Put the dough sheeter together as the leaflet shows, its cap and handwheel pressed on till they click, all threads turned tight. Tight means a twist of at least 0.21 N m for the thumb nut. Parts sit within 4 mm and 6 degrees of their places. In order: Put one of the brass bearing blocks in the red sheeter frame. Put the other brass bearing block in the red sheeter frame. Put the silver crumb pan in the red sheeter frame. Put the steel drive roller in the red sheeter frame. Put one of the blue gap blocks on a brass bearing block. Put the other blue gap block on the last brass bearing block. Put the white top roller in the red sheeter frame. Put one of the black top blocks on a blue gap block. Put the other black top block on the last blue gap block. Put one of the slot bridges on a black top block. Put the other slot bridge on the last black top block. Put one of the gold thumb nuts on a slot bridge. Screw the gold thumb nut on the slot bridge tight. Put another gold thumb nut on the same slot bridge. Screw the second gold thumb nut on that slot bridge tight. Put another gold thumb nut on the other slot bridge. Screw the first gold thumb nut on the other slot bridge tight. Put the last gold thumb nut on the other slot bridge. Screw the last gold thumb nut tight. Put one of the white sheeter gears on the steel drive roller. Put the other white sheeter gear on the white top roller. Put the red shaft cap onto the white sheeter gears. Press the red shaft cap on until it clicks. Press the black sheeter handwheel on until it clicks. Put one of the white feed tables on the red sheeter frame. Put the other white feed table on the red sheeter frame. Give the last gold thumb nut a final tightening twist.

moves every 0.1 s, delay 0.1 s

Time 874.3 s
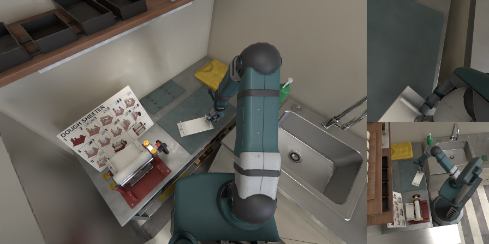C558 R536700374443579479576561522000t515536624i517554625m506545563e545564331

R474490456500479501500
R471491456499483500500
R468493457499487500500
R466495459499491500500
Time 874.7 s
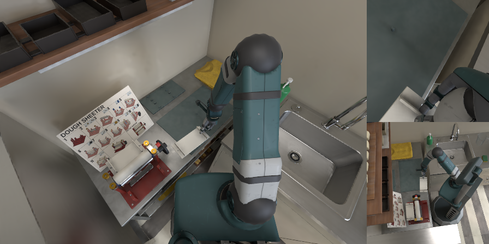C558 R525695353452579462564561546000t515536624i517554625m506545563e537555323

R465497461
R463498462499498499500
R461498463
R461499464500498499500
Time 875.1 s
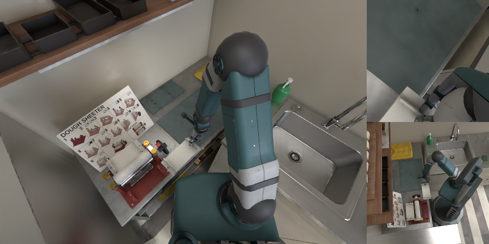C558 R509694335456579457560561552000t515536624i517554625m506545563e525550316

R461500464500498499500
R460500465500498499500
R459500467500498499500
R458501468
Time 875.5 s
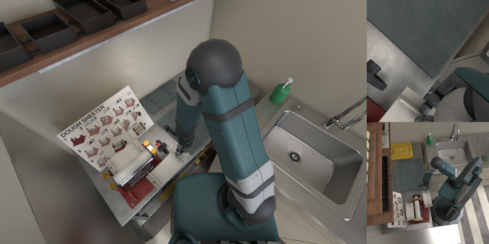C558 R492694319459579456559561554000t515536624i517554625m506545563e511549307

R457502468500499499500
R460503470
R475502483
R492500496
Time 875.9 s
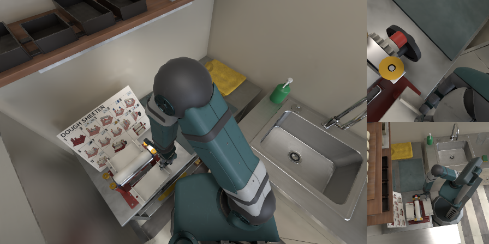C558 R474695304461580455558560555000t515536624i517554625m506545563e498550296

hold
hold
hold
hold
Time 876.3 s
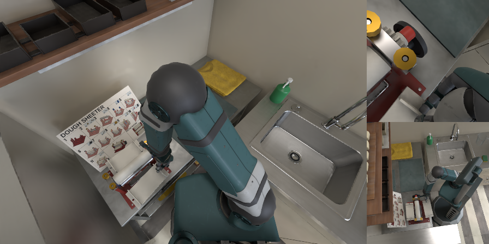C558 R471695303461580455559560555000t515536624i517554625m506545563e497550294

R500500502
hold
R500499501
R500499501
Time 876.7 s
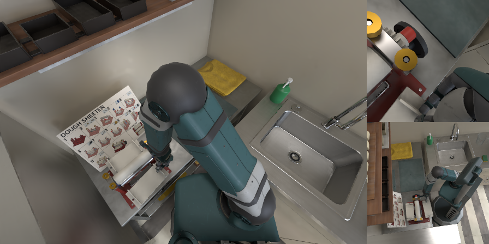C558 R471695303461580455559560555000t515536624i517554625m506545563e497551295

hold
hold
R497501503500502501500
R494502506500504501500
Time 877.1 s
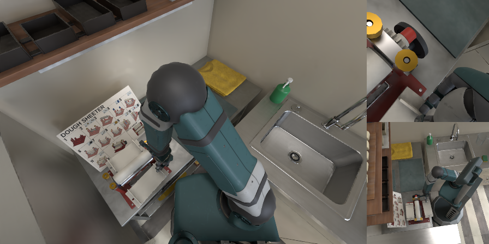C558 R471695304461580455559559555000t515536624i517554625m506545563e497551295

R493502507500505501500
R494503507500504501500
R498504504
R500505501500501501500
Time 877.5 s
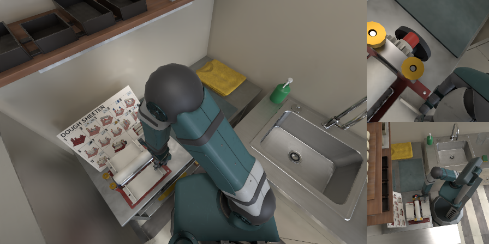C558 R468696306457580458561559552000t515536624i517554625m506545563e496552296

R500505500
R500505500
R500506501
R501506501
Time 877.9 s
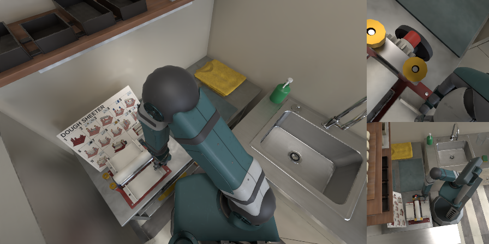C558 R468699307457580459562560552000t515536624i517554625m506545563e494554297

R501506500
R500505500
R500503500
hold
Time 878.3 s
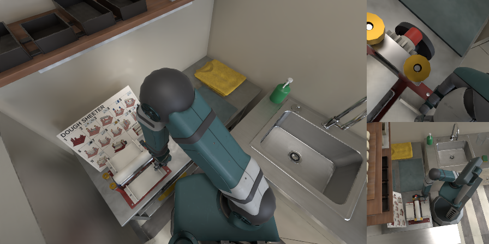C558 R468701307457580459562560551000t515536624i517554625m506545563e492556298

hold
hold
Rt502513496i501489495m500500499
R501499500
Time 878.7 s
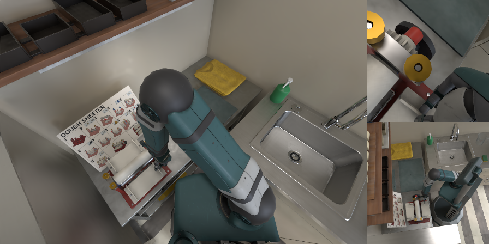C558 R468702307457580459562560551000t515536624i517554625m506545563e492557298

hold
hold
hold
R501500500500500500500t501507498i501494498
Rt500499500i500499500
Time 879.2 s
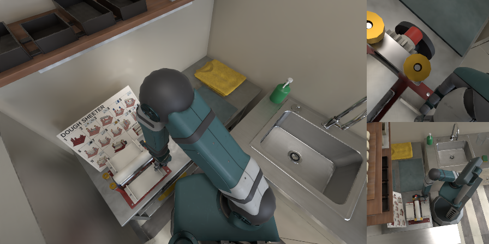C558 R468702306457580459562560552000t515536624i516554624m506545562e492556298

Rt500498500i500502500
Rt500497500i499503500
hold
Ri500502500
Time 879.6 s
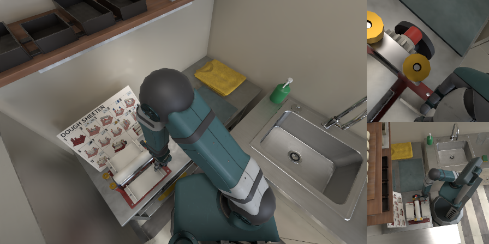C558 R468702306457580459562560552002t515533624i516556624m506545562e492556298

Ri499502500m500500502
Ri499503501m500499507
R500497500i499503501m500499505
R500493500m500498505
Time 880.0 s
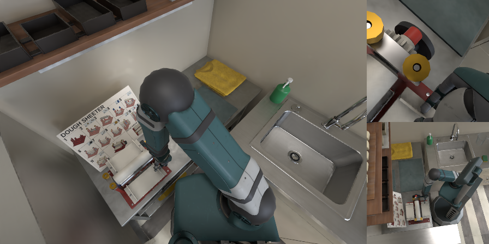C558 R468702306457580459562560552005t515532624i516560625m506544567e492556298

R500486500i500501500m500498504
R500478500i500501500m500499504
R500473500
R501471500m500501502
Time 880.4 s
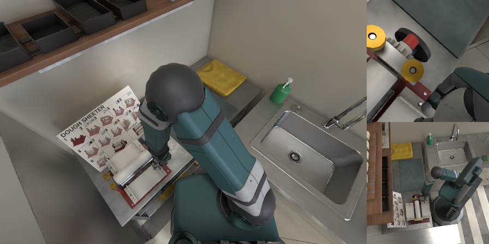C558 R468694307456580459562560552005t515532624i516562625m506542572e496552296

R501477500
R500489500
Rm500501501
hold
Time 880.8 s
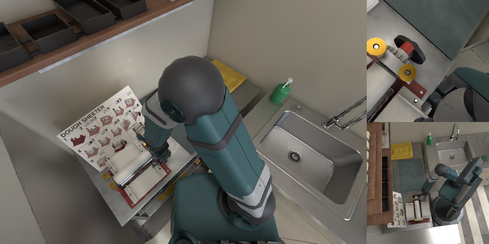C558 R468686306456580459562560552005t515532624i516562625m507543573e502545291

hold
Rt500498500i500502500m500500501
Rt500489502i500513502m499501510
Rt500474502i502527502m498514535
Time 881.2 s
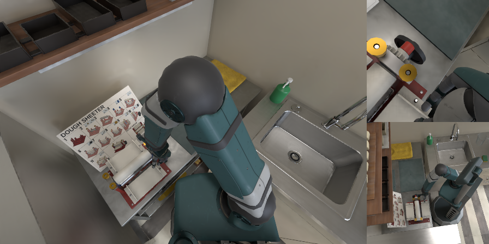C558 R468687306457580459562560552008t515531625i516563626m507543575e502545291

Rt500465500i504532500m497543547
Rt500468497i507529497m499557537
Rt500480496i507518496m502542514
Rm503524501
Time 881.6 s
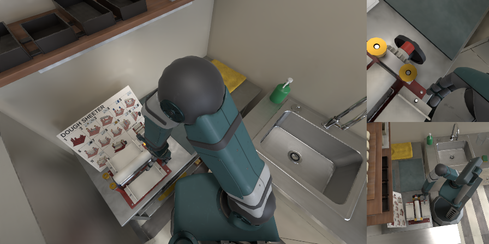C558 R468687306457580459562560552088t515494625i521601626m504591626e502545291

Rm502510499
hold
Ri500504499m500502500
hold
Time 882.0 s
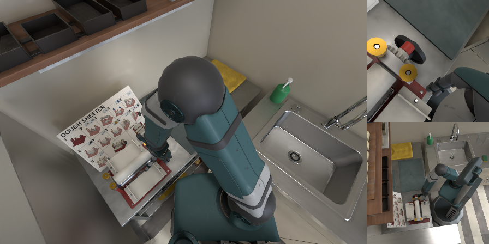C558 R468687306457580459562560552096t515488623i524602626m507606625e503545291

hold
hold
R499478501501497501500t500501500i500499500m500499500
R498458504501493502500t500506501i500496501m500495500
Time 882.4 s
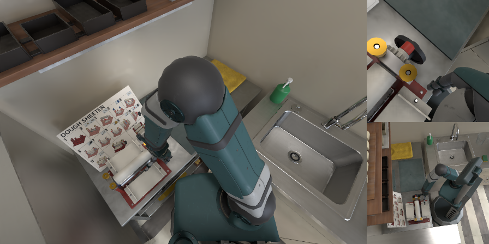C558 R468686306457580459561560552096t515488623i524606624m507606625e503545291

R496463507503484504500i500495501
R493479511506475507500t500508501i500493501m500495500
R490491514508471507500m500495500
R490496513508471506500t500506500i500496500m500490500
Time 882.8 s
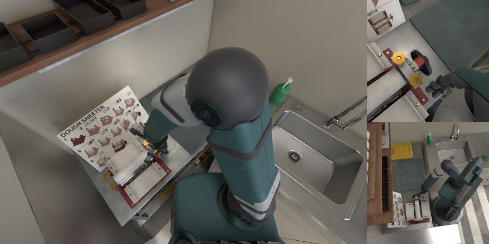C558 R466672310463580453539559570088t515496624i524598626m506600625e513538285

R491498512509471505500t500505500i500497500m500495500
R491498512511471505500t500505500i500491500m500495500
R490499512511471504500t500506500m500495500
R491500511512472503500t500506500i500493499m500490500
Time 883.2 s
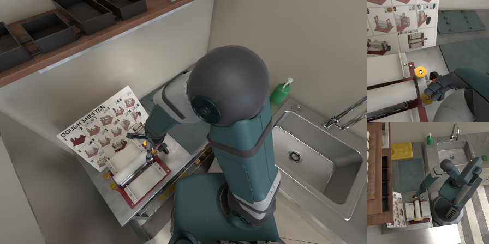C558 R462671315478585452500549587074t515502624i524590626m506592625e513538286

R491499510513472502500t500505500m500495500
R492499510513472502500t500505500i500496500m500495500
R492499510514472501500t500505500i500494500m500495500
R492499510515472500500t500505500m500495500
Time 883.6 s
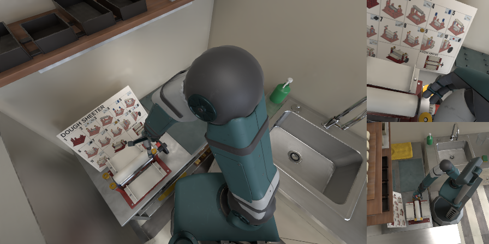C558 R459672321495593463461532586060t515509624i524584625m506584625e512539287

R492499509515473500500t500504500i500495500m500495500
R493500509516474500500t500504500i500495500m500495500
R493500509517474499500t500504500i500495500m500495500
R493501508517474498500t500504500i500495500m500495500
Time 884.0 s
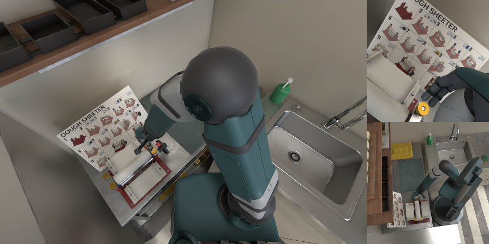C558 R456672326506599487429513569048t515514624i524577625m506578625e511540288

R494502508518475498500t500504500m500496500
R494504508518476497500t500504500i500496500m500495500
R495513507517479497500t500504500m500497500
R496520506514483498500t500504500
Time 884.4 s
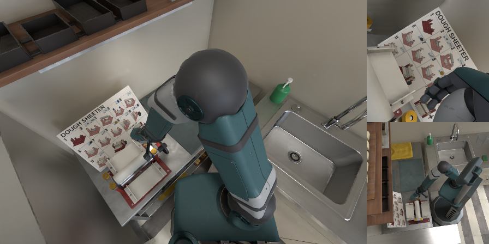C558 R453673331509598516408502540038t515519624i524572625m506572625e509541289

R498515504508490499500t500502500m500499500
R499505501503497500500t501506499i500497500m500496499
Rt500502500i500499500m500499500
Ri500501500m500501500
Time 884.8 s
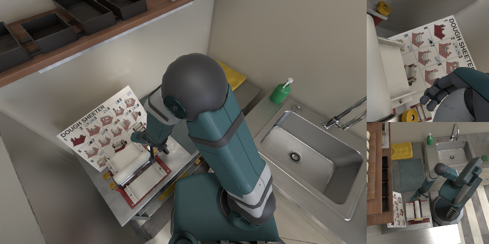C558 R452678332508596528404500528031t515524624i524569625m506569625e504545292

R500501500
R500505501t500499500
R500509500
R500510500
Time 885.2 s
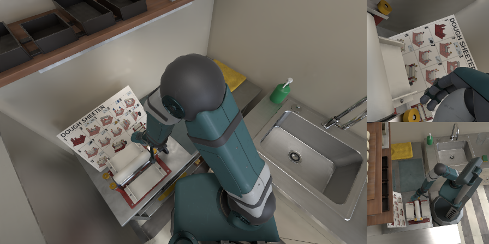C558 R452679332508596528404500529033t515523624i524571625m506571625e503546293

R500510500
R501511500
R501510500t500505500i500496500m500495500
R501506500
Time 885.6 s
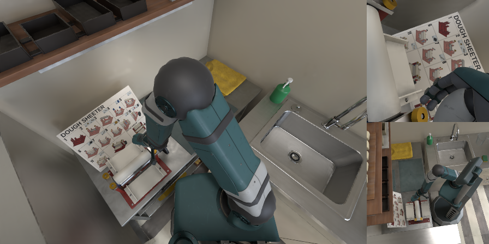C558 R453684332508596528404500529033t515523624i524571625m506571625e500549295

Ri500496500m500495500
Rt500504500i500496500m500501500
Ri500496500m500501500
R500500500t500499500i500495500
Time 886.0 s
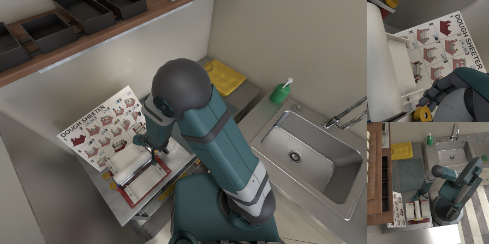C558 R453685332508596528404500529024t515528624i524566625m506568625e499550296

Rt500506498i500497499m500495498
Rt502521493i499491497m500489496
Rt503528490i498489496m499487495
Rt503526491
Ri498489496
Rm500487495
R500499501499501500500t503529488i498487495m500486494
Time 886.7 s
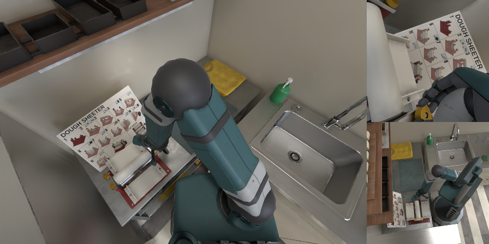C558 R453685332508596528404500529019t515530624i524563625m505566625e499550296

R500499502496506501500t503531487i498486495m500485494
R499499502492511503500
R499499503491513504500t504534484i497485494m500483492
R500499504491514504500t504535484i497486495
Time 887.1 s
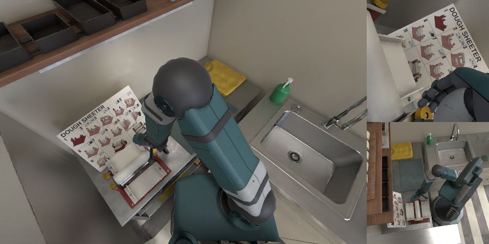C558 R452685332508598519408500539017t515531624i524561624m505566625e499550297

R500499504491514504500t503535484i497485495m500481492
R501499504492514505500
R502499505493514506500
R502500504493514506500
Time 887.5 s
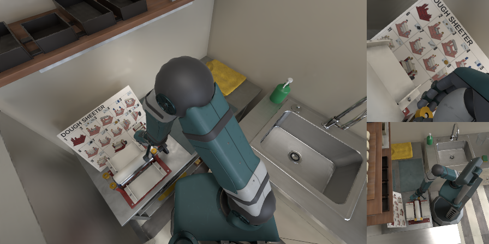C558 R452685333504600505418500557015t517532624i524559625m507566624e500550297

R502500504493514506500
R503500505493514506500
R503500504493514507500
R503500504493514507500
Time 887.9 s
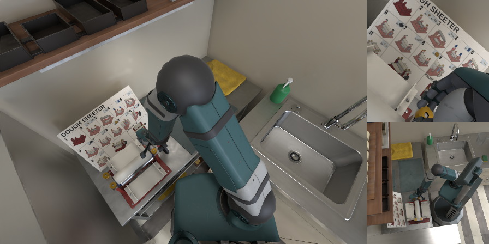C558 R453685333495600495430500572015t516532624i524559625m507565624e501550299

R504500504493514507500
R504500504494514508500
R504500504496509505500
hold
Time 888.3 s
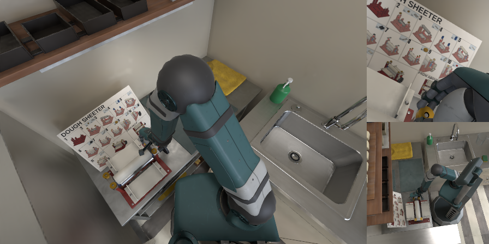C558 R453685333483598489445500584015t516532624i525559625m507566624e501550300

hold
R502499502
R501499501500500501500
hold
R501500501
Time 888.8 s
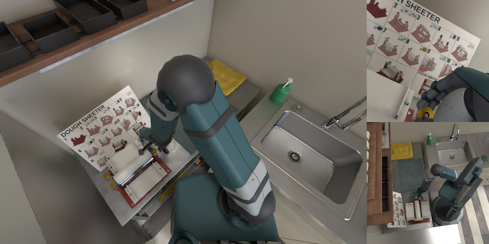C558 R452685333482598488445500584015t515532624i525559625m507566624e501550300

hold
hold
R501500501500500500500
hold
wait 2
